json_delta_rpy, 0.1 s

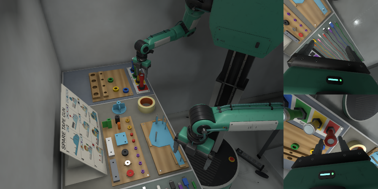R 169 -517 114, 0 1 -100, -2 100 1, 52. L 651 31 254, 0 0 -100, 0 100 0, 110. Base. Camera 1105 118 929, -62 -42 -66, -57 82 1

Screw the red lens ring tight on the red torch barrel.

{"right": {"rotation": {"roll": 0.2, "pitch": 0.0, "yaw": 12.0}}}
